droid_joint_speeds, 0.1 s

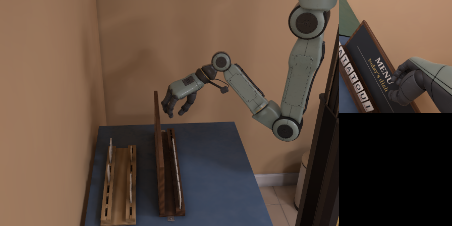R joints 28 -4 138 25 -89 -43, 499 -113 231, 27 -18 -95, 92 36 19, 27, tips 19 33 149, 30 79 150, 8 79 149, -14 49 80. Torso joints 765. Camera 616 1314 1060, -6 -86 -50, -100 6 0

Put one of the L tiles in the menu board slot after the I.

[-0.52, 0.48, -0.06, -0.26, -0.41, -0.68, 0.77, 0.000, 0.000, 0.000, 0.000, 0.000, 0.000, 0.000, 0.000, 0.000, 0.000, 0.000, 0.000, 0.000]
